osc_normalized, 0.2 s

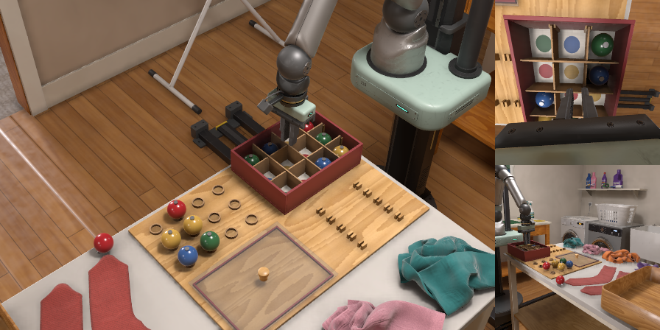R 489 45 107, 3 1 -100, 12 -99 0, 14. Base. Camera 1362 920 1275, -45 -53 -72, -76 65 -1

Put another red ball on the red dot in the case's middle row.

[0.295, -0.048, -0.004, -0.003, -0.033, -0.032, 0.75, 0.000, 0.000, 0.000]
